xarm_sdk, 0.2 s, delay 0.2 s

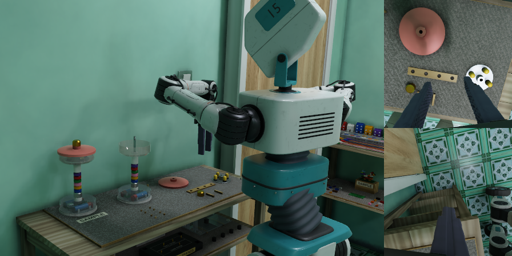R 420 -319 107, 0 0 -100, -98 18 0, 0. L 480 -5 160, -1 1 -100, 47 -89 -1, 58. Base. Camera -855 1059 621, 78 -58 -21, -59 -81 3
right.set_servo_cartesian([419.7, -319.1, 106.8, -180.0, -0.1, -100.1])
right.set_gripper_position(0)
left.set_servo_cartesian([479.6, -4.7, 159.7, -179.5, 0.2, 27.7])
left.set_gripper_position(387)
base.move(0.0, 0.0, 0.0)

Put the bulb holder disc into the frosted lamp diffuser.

right.set_servo_cartesian([419.8, -319.1, 106.7, -180.0, 0.0, -100.2])
right.set_gripper_position(3)
left.set_servo_cartesian([481.3, -84.6, 99.6, -179.9, 0.1, 34.4])
base.move(-0.1, 0.0, 0.0)
